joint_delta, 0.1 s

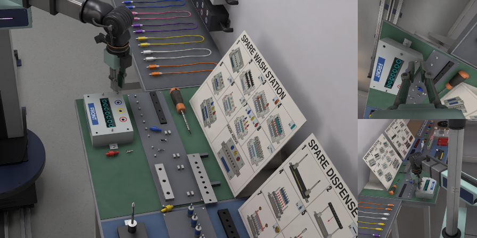R joints -49 87 71 71 0 -87 -161, 443 457 83, 0 1 -100, -50 87 1, 14. Torso joints 699. Base. Camera 1760 216 1137, -71 25 -66, 25 96 9

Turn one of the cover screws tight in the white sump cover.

R498492500500495506502500 B500500500
